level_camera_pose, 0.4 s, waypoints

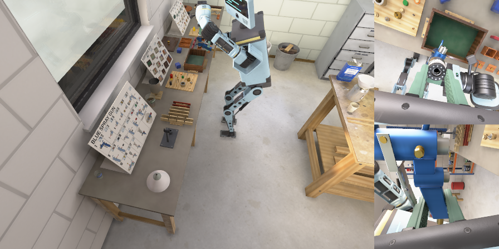R 192 1034 1653, -11 8 -99, -24 97 10, 28. L 118 901 1685, 0 100 1, 10 -1 99, 30. Base. Camera 2079, 0 79 61, 100 -1 0
R548758663489508401476597510028 L529725671500600501510499599030 B500500500

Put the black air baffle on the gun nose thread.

R548758663489508401476597510000 L529725671519598499511499599024
